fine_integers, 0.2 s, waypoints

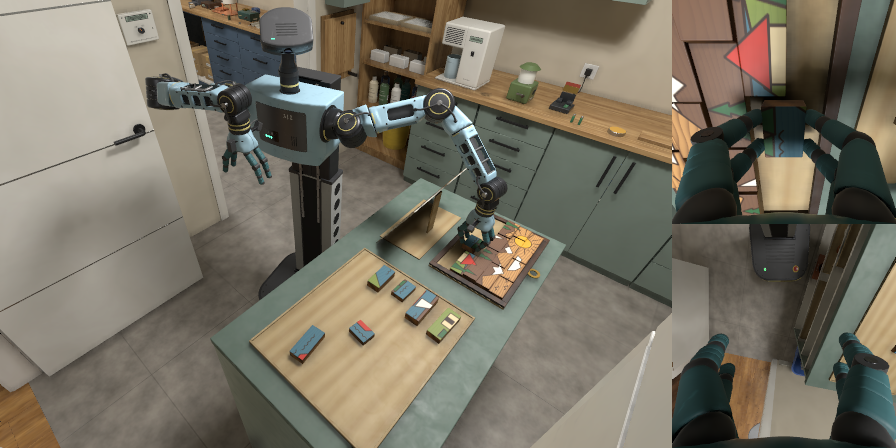R 347 29 1169, 0 0 -100, 0 100 0, 112, tips 19 -66 131, 19 66 131, -19 66 131, -19 -66 131. L 22 699 906, 0 0 -100, -27 -96 1, 39, tips 19 27 131, 19 -28 131, -19 -28 131, -19 28 131. Base. Camera 1062 682 1787, -67 -33 -66, -46 89 2
34724,2880,116934,-5,-31397,27,11170,1857,-6584,13116,1857,6568,13122,-1857,6568,13122,-1857,-6569,13122,2250,69924,90644,31069,-4266,-59,3924,1879,2738,13055,1857,-2806,13100,-1857,-2773,13105,-1857,2776,13092,0,0,0

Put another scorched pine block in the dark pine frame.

34728,2873,116928,-6,-31400,33,11170,1857,-6583,13116,1857,6567,13123,-1857,6567,13123,-1857,-6567,13123,2578,69878,89415,31093,-4266,-82,2476,1879,1879,12848,1857,-1317,12723,-1857,-1288,12722,-1857,1297,12721,7,3,-1
